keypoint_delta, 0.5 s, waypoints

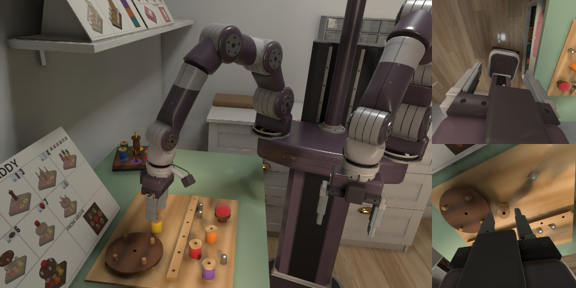R -142 519 715, -11 99 3, 29 0 96, 46. L 298 422 558, 0 100 0, -93 0 36, 94. Base. Camera 1377, 2 41 91, 100 -4 0

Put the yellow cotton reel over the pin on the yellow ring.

R500541498500500500500500500 L500500500500500500500500500 B500500500
